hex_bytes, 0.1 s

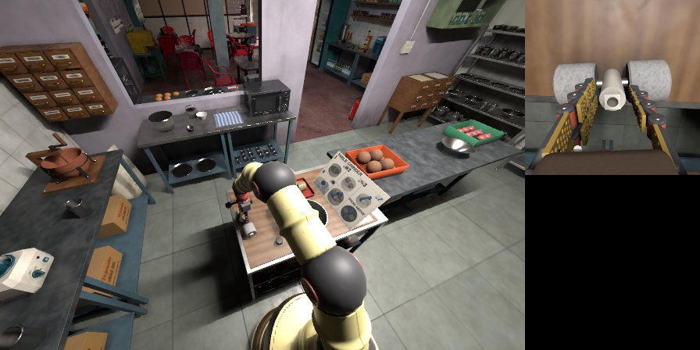R -97 916 532, 1 100 -1, 42 -1 -91, 46. Base. Camera 1025, 0 72 69, 100 0 0

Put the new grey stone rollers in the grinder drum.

800800800800800800A6E800800800
